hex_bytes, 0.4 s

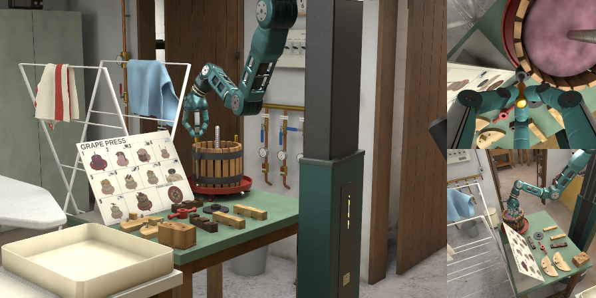R -104 365 2363, 1 100 1, 92 -1 -39, 8, tips 0 -13 150, 11 6 150, -11 6 150. Base. Camera 621, 0 18 98, 100 0 0

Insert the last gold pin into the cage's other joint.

80480E955800800800F2A800800800800800800800800800800800800
